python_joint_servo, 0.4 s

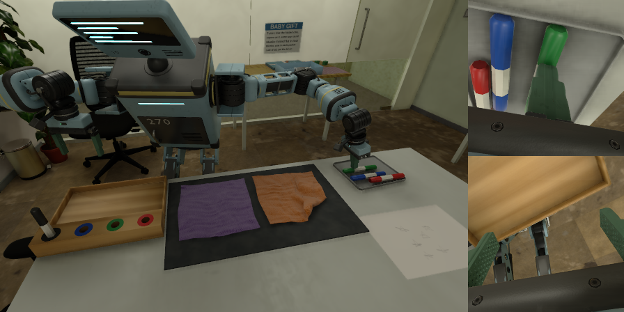R joints 133 52 -79 130 107 -101 81, 381 -205 960, 0 -1 -100, -1 -100 1, 110. L joints 122 123 -101 98 75 -76 85, 170 747 789, -6 23 -97, -96 -28 -1, 0. Torso joints 325. Base. Camera 976 331 1351, -83 -7 -55, -8 100 -2
right.servo_j([2.327, 0.901, -1.386, 2.268, 1.873, -1.757, 1.413])
right.gripper.move(0.110)
left.servo_j([2.123, 2.146, -1.764, 1.719, 1.301, -1.332, 1.482])
left.gripper.move(0.000)
torso.move(0.325)
base.move(0.000, 0.000, 0.000)

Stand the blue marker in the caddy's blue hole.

left.servo_j([2.103, 2.068, -1.694, 1.668, 1.322, -1.392, 1.492])
left.gripper.move(0.037)
